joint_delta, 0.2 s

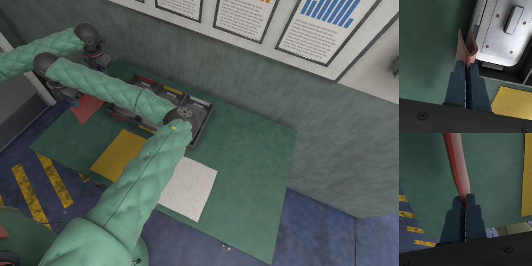R joints 71 3 -87 100 72 -96 94, 582 272 995, 0 -1 -100, 2 -100 1, 4. L joints 50 44 -50 102 65 -105 47, 778 275 994, -1 -1 -100, 2 -100 0, 4. Torso joints 794. Base. Camera 267 -377 1735, 50 13 -86, 40 -91 10

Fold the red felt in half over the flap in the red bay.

R511508508445504514440496 L536457487414480509460496 T501 B500500500
